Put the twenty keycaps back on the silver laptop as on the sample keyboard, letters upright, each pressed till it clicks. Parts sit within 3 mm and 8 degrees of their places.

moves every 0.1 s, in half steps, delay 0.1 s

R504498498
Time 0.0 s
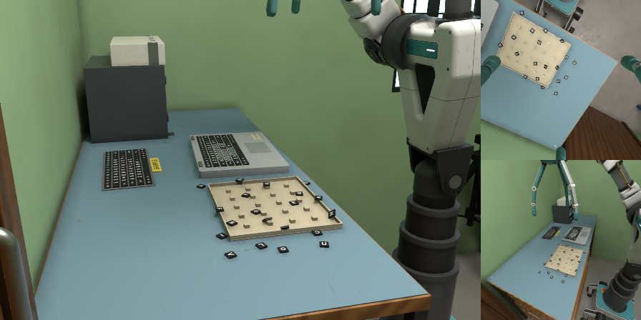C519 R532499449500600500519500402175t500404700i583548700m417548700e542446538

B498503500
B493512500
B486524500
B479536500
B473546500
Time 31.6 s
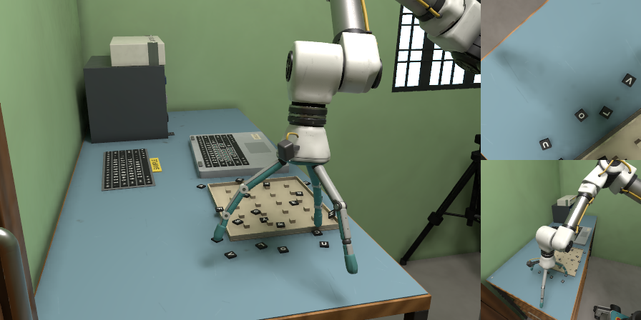C519 R524593419492598483446510583175t500376683i607562682m392562682e558471503

R513502489500498502500
R516500482
R520500478
R520500478m501500500
R520496478
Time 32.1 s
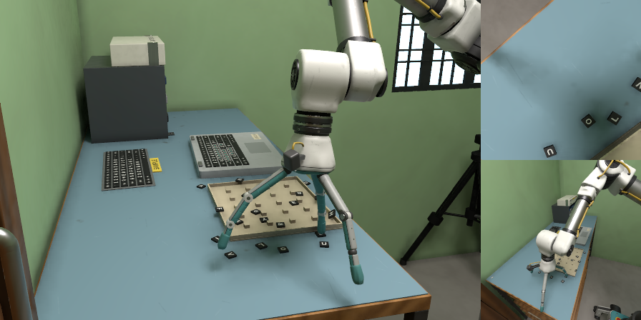C519 R526594416491598483445509583175t500376683i607562682m391562682e558471500

R513490485
R509480491
R506464501e507484511
R507454507e510478517
R507462505
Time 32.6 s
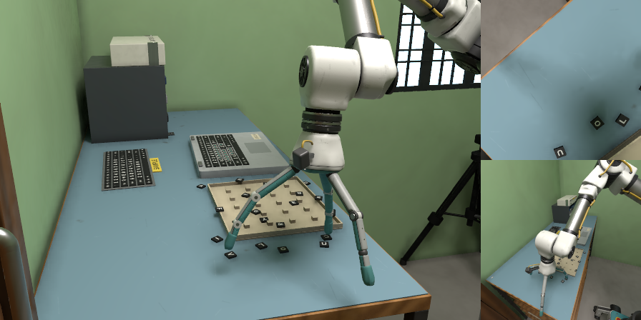C519 R528592414491598483445509583175t500376683i607562682m393562682e559469499

hold
R502494500
hold
hold
R511498507500494500500
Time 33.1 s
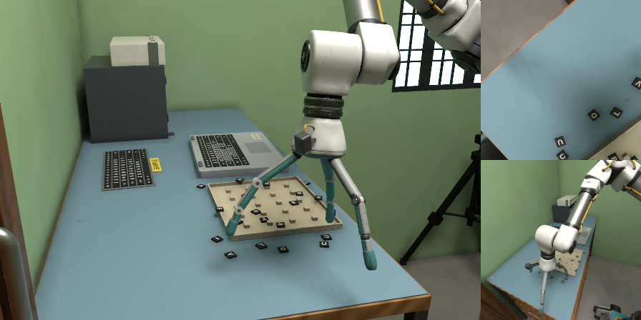C519 R529587415491598483445510583175t500376683i607562682m393562682e561467501

R522498518500486500500
R537490533500476500500
R550484546500468500500
R557484553500464500500
R560492557500464500500
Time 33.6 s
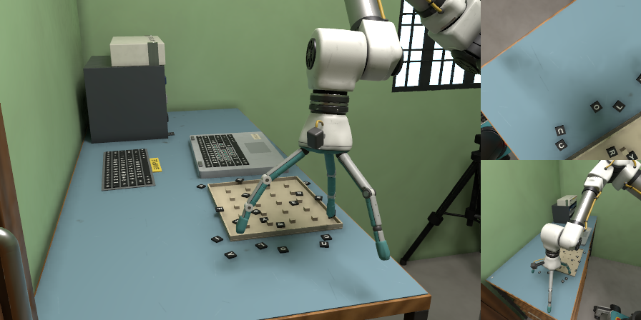C519 R534586420493598482436510576175t500376683i607562682m393562682e561465507

R553502551502468498500e501496552
R544508542502474498500
R526508524
R515504511500492500500
hold
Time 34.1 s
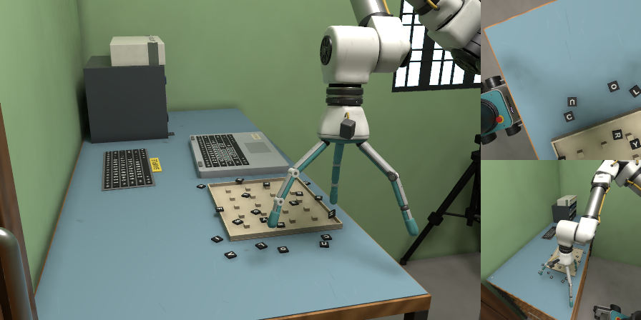C519 R544587430498598481421510560175t500376683i607562682m393562682e562463518

hold
hold
R500510496
R498520496
R500524498
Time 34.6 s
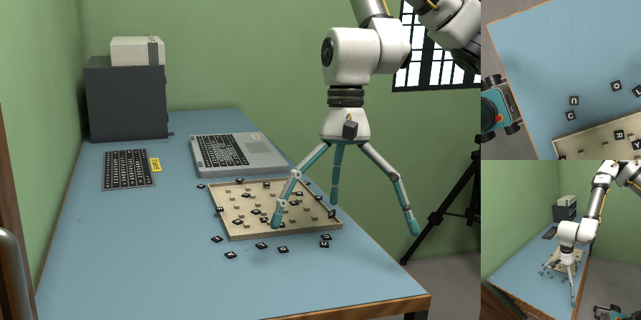C519 R545588430498598481420510559175t500376683i607562682m393562682e562463518

R504518500
R512512501
R516508501
R506504497
R491502495m499500500
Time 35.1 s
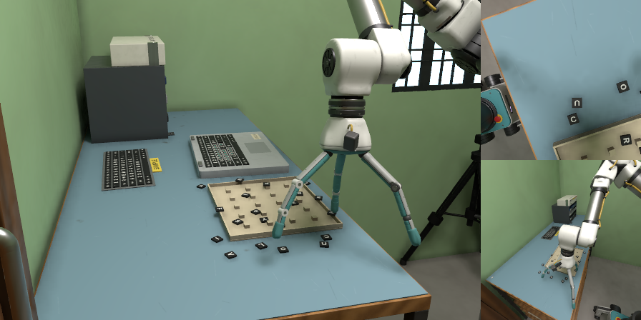C519 R546591430498598481420510559175t500376683i607562682m393563682e561464516

R484504496
R482504496
R486506495
R488506497
R492506497
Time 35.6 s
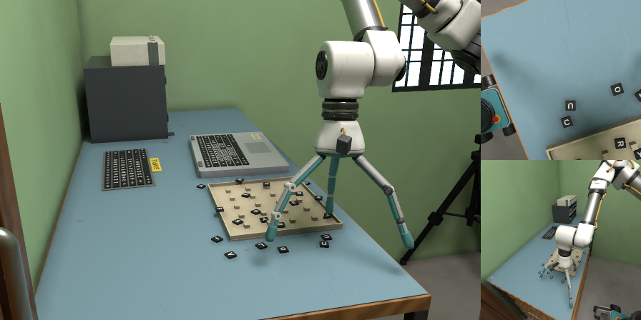C519 R542593430498598482420510559175t500376683i607562682m391563682e559466516

R496504498
hold
hold
R496500502
R491500509
R483500514m501500500
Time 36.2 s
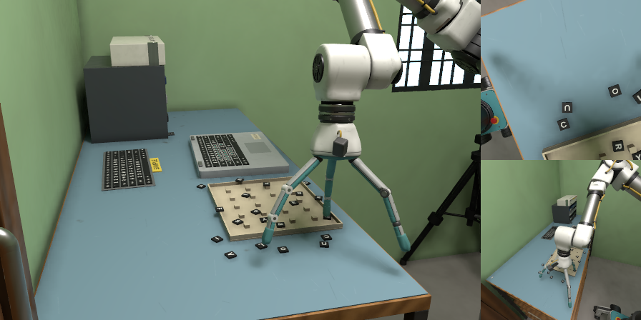C519 R541593430498598481420510559175t500376683i607562682m391562682e559467516

R481498516
R485490511m502500500e501498514
R492480505m501500500e503496512
R500468504
R505462506m498501499
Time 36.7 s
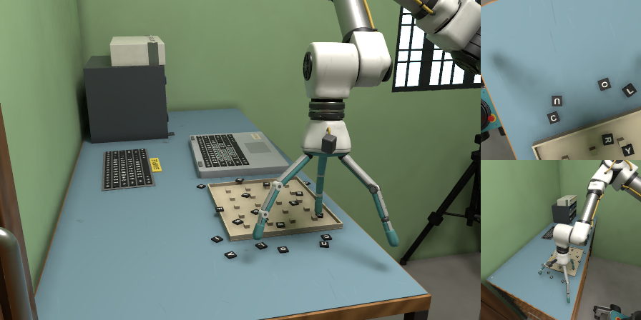C519 R537592433498598481420510559175t500376683i607562682m394562683e559468519

R505470508
hold
R502494500
hold
hold
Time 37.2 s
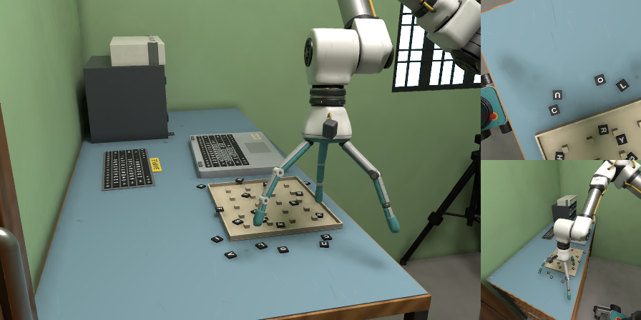C519 R538588434498598481420510559175t500376683i607562682m393562682e560466522

R499498510
R496498524
R492490545
R488484561
R484484570
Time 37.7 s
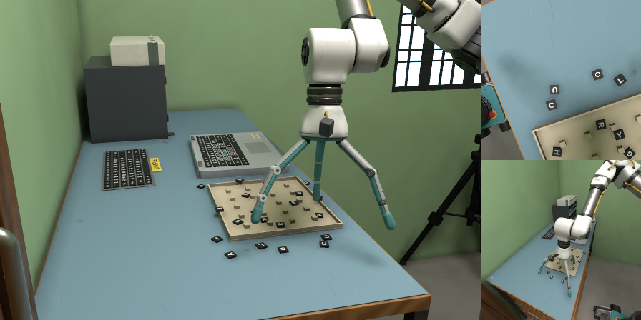C519 R537587436498598481420510559175t500376683i607562682m393562682e560466525

R485490572e500526586
R485496572e493550597
R484500570e493556595
R486506564e499544576
R489508549e501536558
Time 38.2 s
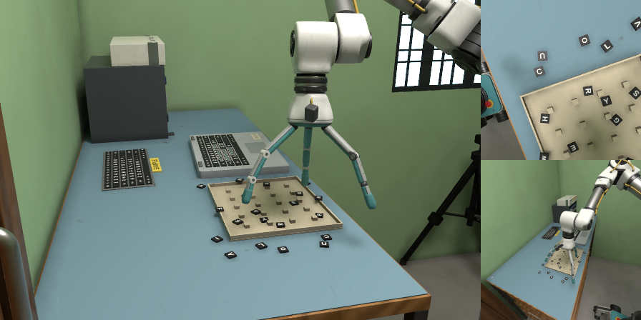C519 R533586453498598481420510559175t500376683i607562682m393562682e561471544

R495508529e499528536
R499504512
hold
hold
hold
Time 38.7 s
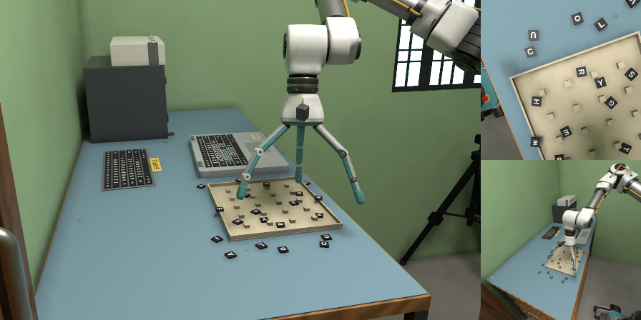C519 R531587460498598481420510559175t500376683i607562682m393562682e561476552

hold
R504520500e489528507
R504538500e481548514
R506542499e481548512
R502526498e489530507
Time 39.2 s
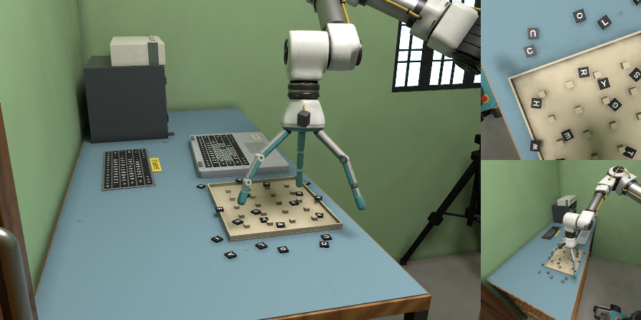C519 R531591460498598481420510559175t500376683i607562682m393562682e559479552

R507510493
R509502487
R504500484
R496498482
R495490486
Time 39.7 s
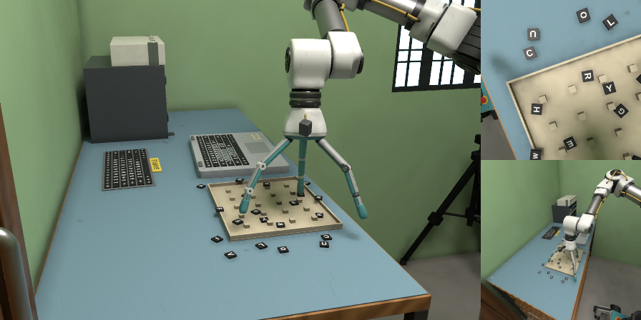C519 R532594458498598481420510559175t500376683i607562682m392562682e557482551

R497480492
R502468502
R503462508
R505470508
hold
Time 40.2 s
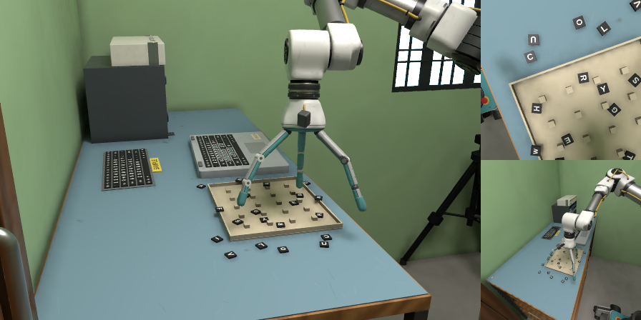C519 R531589458498598481420510559175t500376683i607562682m393562682e558481551

hold
hold
R497496508500508500500
R492496521500516500500
R486490540500526500500
R483484552500534500500
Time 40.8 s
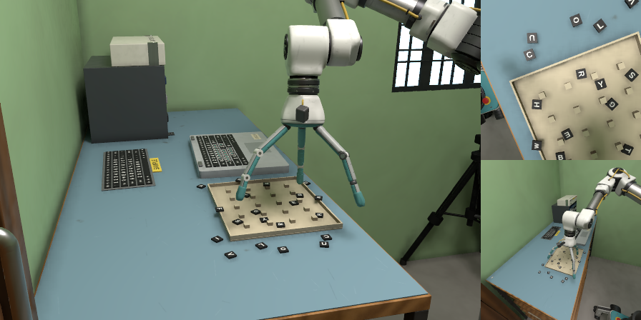C519 R531587459497598481422510562175t500376683i607562682m393562682e559480554

R482486562500540500500e525512558
R480490568502542500500e524522562
R481496572502542500500
R482498570502542500500e526532566
R486504564500538502500e524540560
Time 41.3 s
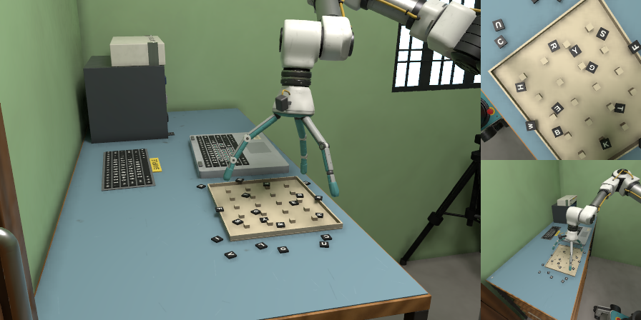C519 R526585473493598482443510581175t500376683i607562682m393562682e565483565

R489510551500530502500e519538548
R495508533500518500500e513524531
R499504514502508500500e505510514
hold
hold
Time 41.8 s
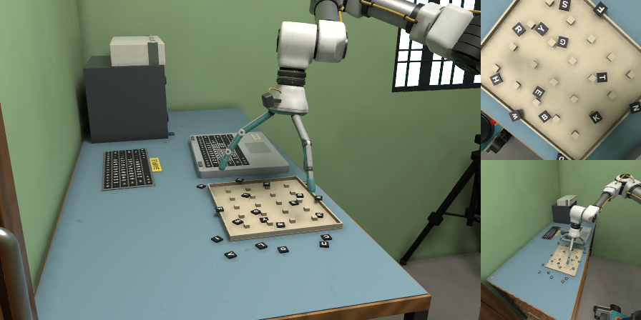C519 R523587483489598484460510591175t500376683i607562682m393562682e568488574

hold
R502522498e494520505
R500542498e489546511
R500546498e487550507
R500530500
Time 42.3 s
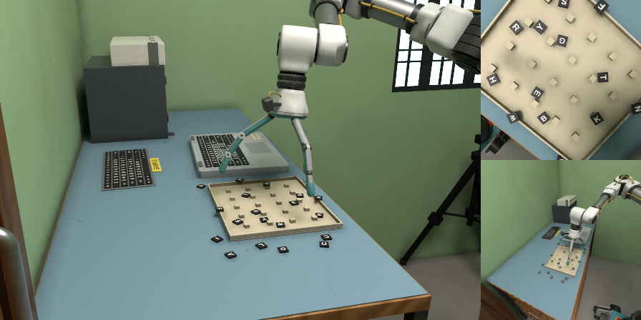C519 R523590483489598485460509591175t500376683i607562682m393562682e567491574

R503512506
R505502516
R502500524
R497498530
R493498529
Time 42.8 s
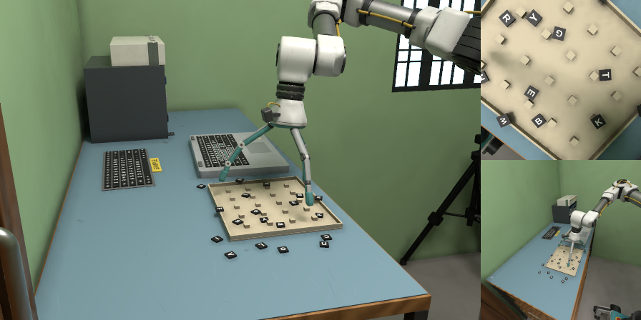C519 R523594486489598485460509591175t500376683i607562682m393562682e567495576

R489498529
R486498527
R484498526
R484498524
R484496524
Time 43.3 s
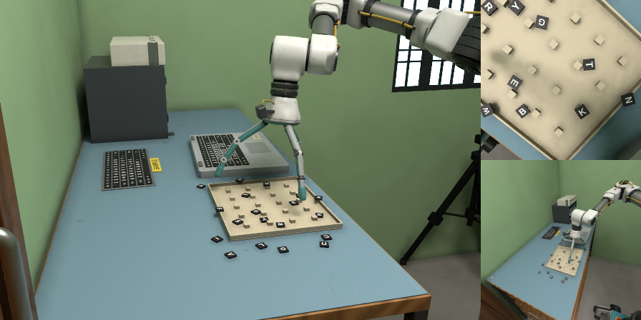C519 R520594492489598485460509591175t500376683i607562682m392562682e570497580

R489490515
R495480509
R502464504e513490511
R507454505e517484512
R508462503e515484511
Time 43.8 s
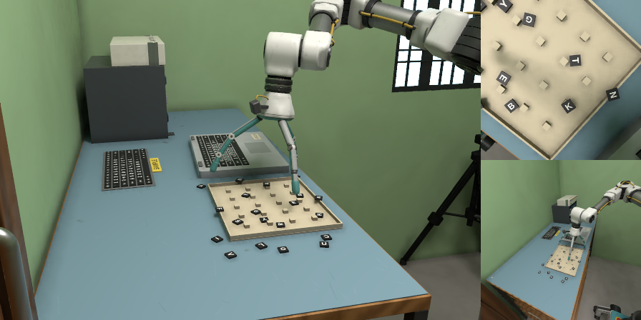C519 R517592496489598485460510591175t500376683i607562682m393562682e572497582

hold
R504494498500500500500
R502498498
hold
R502494500
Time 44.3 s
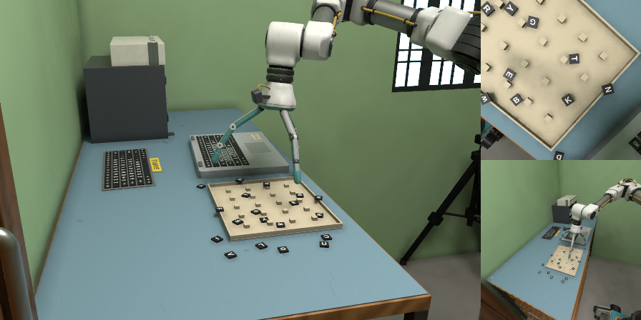C519 R518588496489598485460510591175t500376683i607562682m393562682e574495583

R502484498
R502472498500498500500
R502468500502482498500
R500472502506462497500
R499484506510436495500
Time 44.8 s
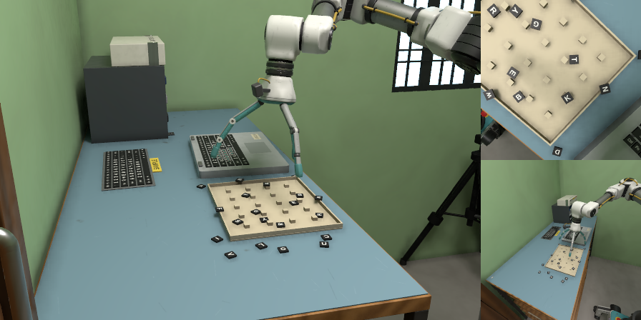C519 R518584497490598484455510589175t500376683i607562682m393562682e574494583

R497492506514420495500e479490474
R497496506516410495500
R497496506516406499500
R499496506516406501500
R501498506516408502500
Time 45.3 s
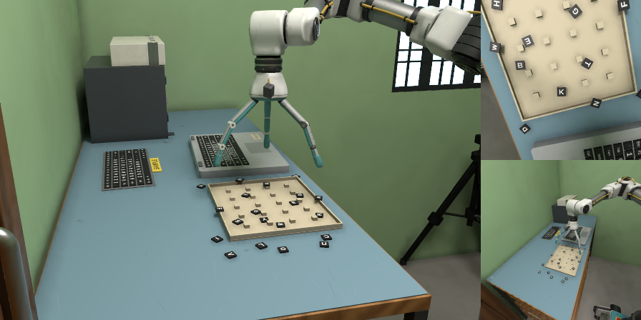C519 R518582499500600492412504548175t500376683i607562682m393562682e570492579

R501498506514424503500e486498483
R502498502510444503500
R502496502506468503500
R502496500502486502500
hold
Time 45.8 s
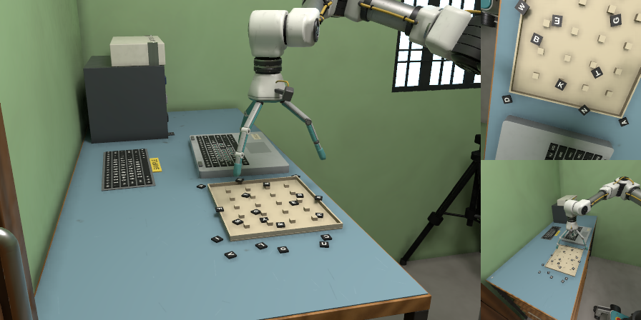C519 R518582500500600500400500504175t500376683i607562682m393562682e568491575

hold
R502498498500500500500
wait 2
Rt500504503i497498503m503498503
Rt500513509i489494509m511494509
Rt500521513i481489514m519489514
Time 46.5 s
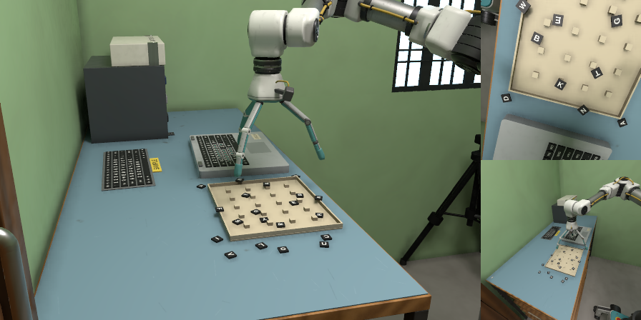C519 R517583500500600500400500503175t500379685i606561684m394561684e568492575

Rt500521512i481489513m519489513
Rt500514507i487493508m513492508
hold
hold
hold
R504500498t500503500i497498500m503498500
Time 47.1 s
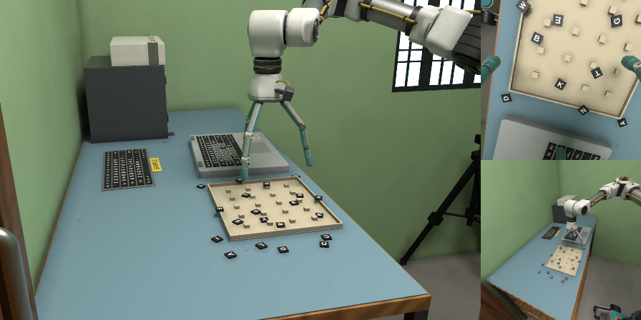C519 R517583500500600500400500503175t500404699i584548699m416548699e568492575

Rt500509500i492495500m508495500
R504502498t500512500i490494500m511494500
Rt500512500i490494500m511494500
R504498498t500512500i490494500m511494500
Rt500511500i490494500m510494500
Rt500511500i490494500m511494500
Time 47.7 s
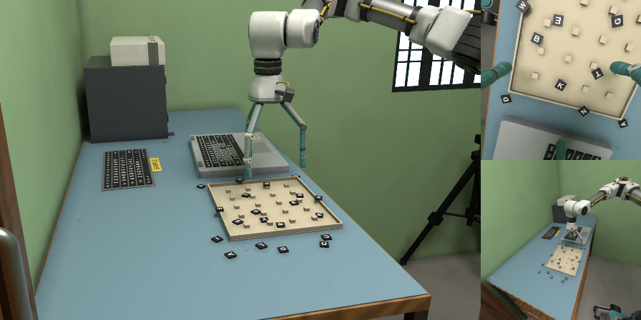C519 R518583500500600500400500503144t500422700i568539700m433539699e567492575

R504498496t500512500i490494500m511494500
Rt500511500i490494500m511494500
R504498496t500511500i490494500m511494500
Rt500512500i489494500m511494500
R504496498t500512500i489494500m510494500
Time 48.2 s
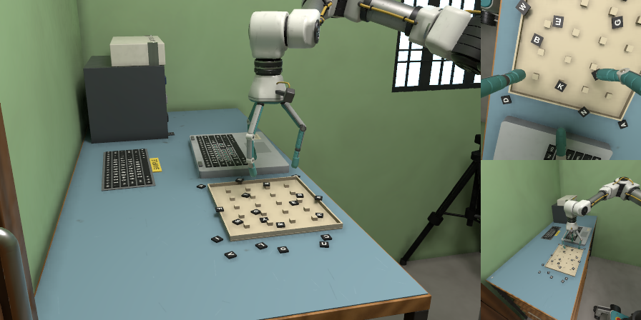C519 R518583500500600500400500503104t500441700i551529699m451529699e567492575

Rt500512500i489494500m510494496
R504498498t500512489i490494491m510494486
R504498496t500512478i490494480m510494476
Rt500512472i490494471m510494475
R504498496t500511481i491495479m509495484
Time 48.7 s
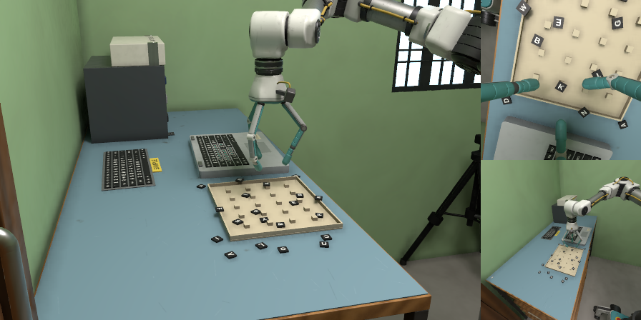C519 R518583500500600500400500503059t500463687i532518689m470517684e567492575

Rt500511491i491495490m508495493
R506498497t500509498i492495498
Ri495497500m504497500
R504510498t500501500i499499500m501499500
R504524496t500505497i494497497m506497497
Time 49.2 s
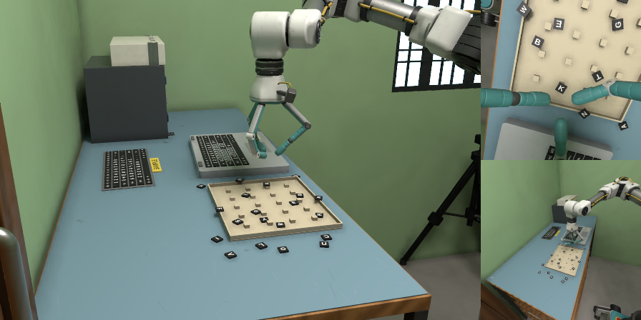C519 R518583499500600500400500503028t500480667i518510668m482510667e567492575

R504536496t500501500i498499500m502499500
R504540498t500503499i496498498m504498499
R504548498t500499501i502501501m499501501e492518497
R504554498t500499501m499501501e492518497
R502542498
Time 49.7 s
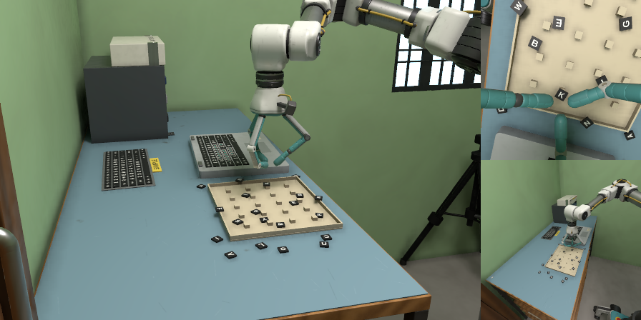C519 R519590499500600500400500503020t500483666i514508666m486508666e566495574

R502522498
hold
hold
hold
R499510506
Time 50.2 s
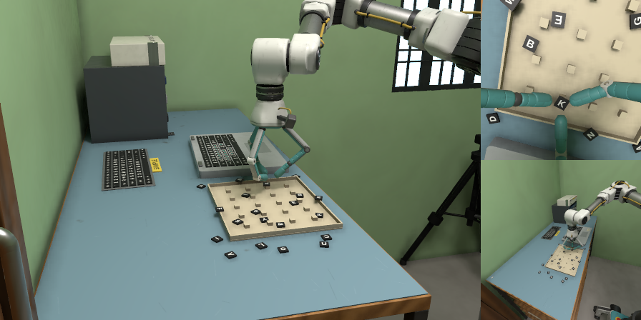C519 R519596499500600500400500503024t500482667i516509667m485509667e565496573

R497522512
R497530512498500500500
R499524506
R500514500
R502504498500500502500
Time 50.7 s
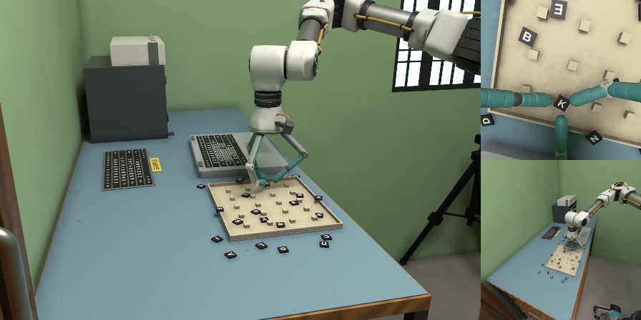C519 R518601501500600499400500503024t500482667i516509667m485509667e565499575

hold
Rt500503500i498499500m502499500
Rt500505500i496498500m504497500
Rt500505500i496498500
Rt500505500i496498500m504498500
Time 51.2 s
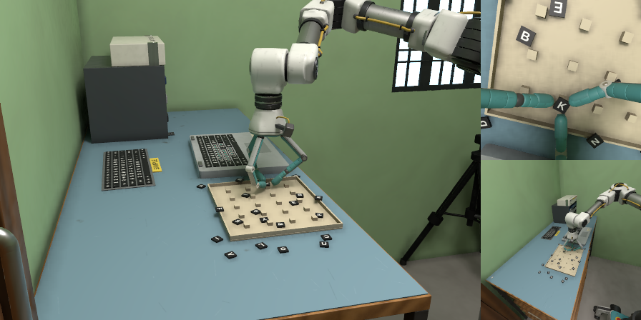C519 R518602501500600499400500503021t500484667i515509667m486508667e565499575

Rt500501500i500500501m501500500
Rt500502498i497498498m503498498
Rt500503497i495497496m505497496
hold
Ri495498498m505498498
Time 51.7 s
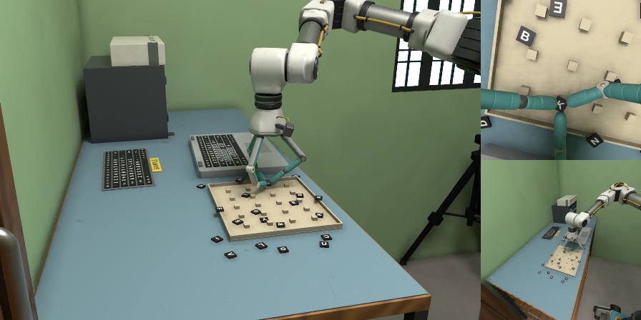C519 R518601501500600499400500503013t500489666i513507667m488506667e565499575

hold
hold
R502486498
R500474504500502500500
R492456525500514500500
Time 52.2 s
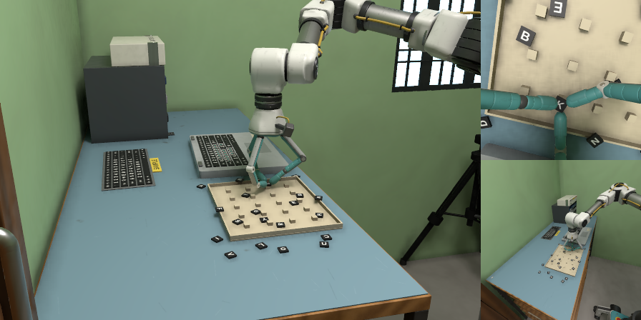C519 R518601501500600499400500503013t500489666i513507667m488506667e565499575

R481448554500532500500
R466458590500550500500e540498546
R456478615502564500500e540504546
R450492631502570500500e543512548
R448498633502574500500e538516543
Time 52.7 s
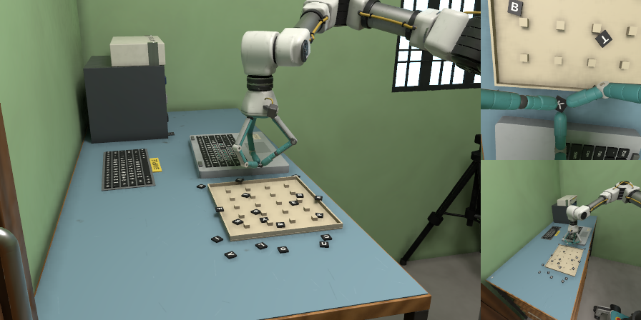C519 R513593514500600499404500528013t500489666i513507667m488506667e571498582

R448498635502574500500e538534545
R450496633502574500500
R450498635502574500500
R448498633502574500500
R450496633502574500500
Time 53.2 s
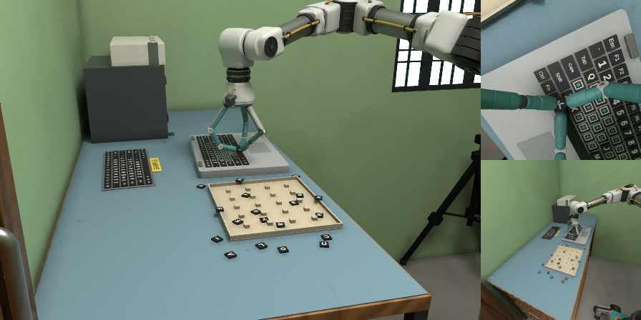C519 R501594543501600500433501574013t500489666i513507667m488506667e579503590

R452498629502572502500e500508502
R460506608502560502500
R471514579502544502500
R484514544502526502500
hold
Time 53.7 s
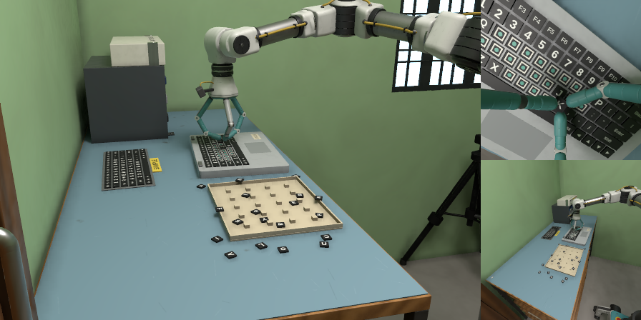C519 R491594568501600499473501596013t500489666i513507667m488506667e579506591

hold
hold
hold
hold
hold
R504496496
